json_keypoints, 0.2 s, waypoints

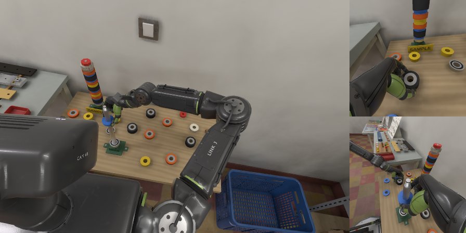R 392 67 249, -39 32 -86, 64 77 -1, 27, tips 15 17 124, 15 73 125, 6 45 62, -11 43 56, -22 42 51. L 433 298 23, 12 -48 -87, -97 -25 1, 33, tips 16 -13 124, 15 -78 125, 6 -44 73, -10 -40 65, -21 -39 59. Base. Camera -17 -174 868, 61 -3 -79, 11 -99 13
{"right": {"points": [439.6, 28.7, 352.8, 377.4, 48.4, 249.4, 407.4, 84.9, 249.1], "thumb": [14.6, 16.8, 124.3], "index": [14.5, 72.9, 125.0], "middle": [6.2, 45.1, 62.3], "ring": [-10.5, 43.2, 55.9], "little": [-22.2, 42.1, 50.7]}, "left": {"points": [418.8, 356.3, 126.9, 407.5, 291.8, 22.9, 458.7, 305.1, 22.5], "thumb": [15.6, -13.2, 124.2], "index": [15.4, -78.4, 125.4], "middle": [6.4, -43.8, 73.1], "ring": [-9.9, -40.3, 65.0], "little": [-21.4, -39.0, 58.5]}, "base": [0.0, 0.0, 0.000]}

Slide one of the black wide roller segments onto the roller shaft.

{"right": {"points": [440.8, 31.5, 299.3, 383.0, 54.1, 195.4, 401.9, 79.7, 195.3], "thumb": [14.9, 31.7, 121.4], "index": [16.4, 58.3, 122.1], "middle": [6.3, 44.3, 62.9], "ring": [-10.7, 43.4, 55.8], "little": [-21.7, 41.7, 51.1]}, "left": {"points": [419.0, 355.6, 126.3, 415.3, 293.2, 22.2, 451.2, 302.6, 21.9], "thumb": [15.7, -28.1, 122.2], "index": [16.3, -63.9, 123.4], "middle": [6.4, -43.7, 70.1], "ring": [-9.9, -40.2, 62.0], "little": [-20.3, -39.5, 55.7]}}
